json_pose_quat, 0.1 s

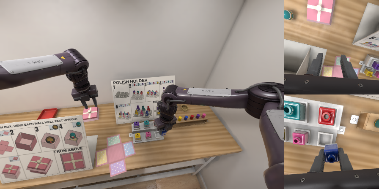R 475 -185 77, 0 0 -100, 24 -97 0, 29. L 610 206 214, 0 0 -100, 17 -99 0, 40. Base. Camera 140 -12 697, 73 -11 -68, -14 -99 0
{"right": {"position": [0.475, -0.185, 0.077], "rotation": [0.002, 0.993, 0.122, -0.001], "gripper": 0.029}, "left": {"position": [0.610, 0.206, 0.214], "rotation": [0.000, 0.996, 0.086, 0.001], "gripper": 0.040}, "base": [0.000, 0.000, 0.000]}

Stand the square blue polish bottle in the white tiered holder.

{"right": {"position": [0.485, -0.166, 0.065], "rotation": [0.001, 1.000, 0.022, 0.002], "gripper": 0.000}}
